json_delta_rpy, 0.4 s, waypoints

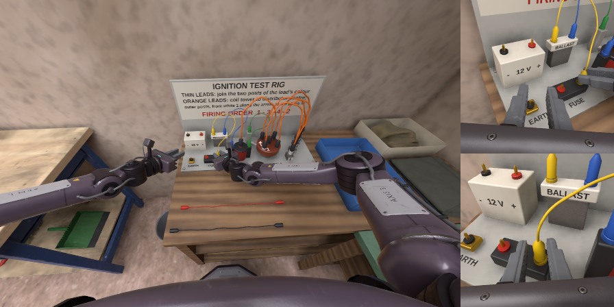R 647 27 68, 82 40 -42, 43 -90 -1, 23. L 594 192 149, 79 -45 -42, -50 -87 0, 22. Base. Head -3 48. Camera 136 -3 645, 66 -4 -75, -6 -100 0

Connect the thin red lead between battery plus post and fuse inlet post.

{"right": {"position": {"x": -5.6, "y": -4.4, "z": -0.9}, "rotation": {"roll": -0.2, "pitch": 0.1, "yaw": 0.0}, "grip": 0.26}, "left": {"position": {"x": 0.0, "y": 0.2, "z": -0.6}, "rotation": {"roll": 0.1, "pitch": 0.0, "yaw": 0.0}}, "base": {"forward": -0.2, "left": 0.0, "turn_left": 0.0}}
